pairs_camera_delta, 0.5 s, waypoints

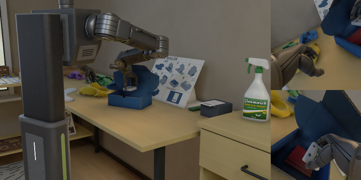R -37 -15 1817, 1 98 21, 47 -19 86, 64, tips 13 0 105, 17 77 105, 3 77 105, -10 77 102, -23 73 92. L -271 -52 1899, 15 98 11, -56 18 -81, 45, tips 13 -11 105, 18 -68 105, 3 -68 106, -10 -69 102, -23 -70 92. Base. Camera 478, 0 -98 -21

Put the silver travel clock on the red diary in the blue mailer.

R: position x=-1 y=+64 z=+13 rotation rx=-0.1 ry=-0.5 rz=-0.1 grip=-15 thumb thumb_x=+1 thumb_y=+36 thumb_z=-4 index index_x=+0 index_y=-21 index_z=-1 middle middle_x=+1 middle_y=-12 middle_z=-1 ring ring_x=+0 ring_y=-5 ring_z=+0 little little_x=+0 little_y=+1 little_z=-1 | L: position x=+0 y=+0 z=+0 rotation rx=+0.1 ry=+0.0 rz=+0.1 grip=-1 thumb thumb_x=+0 thumb_y=-1 thumb_z=+0 index index_x=+1 index_y=+0 index_z=+0 middle middle_x=+0 middle_y=+0 middle_z=+0 ring ring_x=+0 ring_y=+0 ring_z=+0 little little_x=+0 little_y=-1 little_z=+0 | base forward=+0 left=+0 turn_left=+0.0
